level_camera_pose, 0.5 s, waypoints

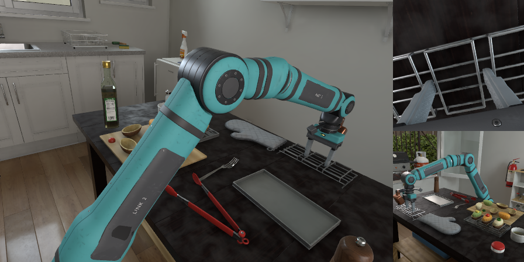R 503 444 754, 0 100 0, -61 0 80, 71. Camera 474, 3 44 90, 100 -8 0
R626611439500600500439500580071

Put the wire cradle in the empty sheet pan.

R626610439500600500439500580052
